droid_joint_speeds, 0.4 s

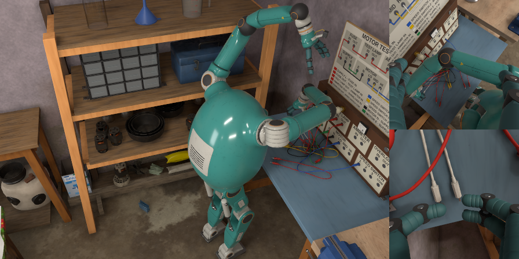R joints 97 24 -89 67 103 -63 -95, 523 61 52, 0 23 -97, -90 42 10, 20, tips 0 -19 130, 12 18 131, -12 18 131. L joints 159 31 -75 65 -46 85 -79, 282 -175 613, 26 -45 -85, -93 -34 -11, 126, tips 0 75 145, 12 -74 147, -12 -74 147. Torso joints 476. Base. Camera -855 -965 1350, 41 63 -66, 84 -54 0

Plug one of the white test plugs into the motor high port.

[-0.04, -0.10, 0.02, -0.32, 0.05, -0.05, -0.27, 0.84, 0.000, 0.000, 0.000, 0.000, 0.000, 0.000, 0.000, 0.000, 0.000, 0.00, 0.00, 0.00, 0.00, 0.00, 0.00, 0.00, 0.00, 0.000, 0.000, 0.000, 0.000, 0.000, 0.000, 0.000, 0.000, 0.000, 0.000, 0.000, 0.000, 0.000]
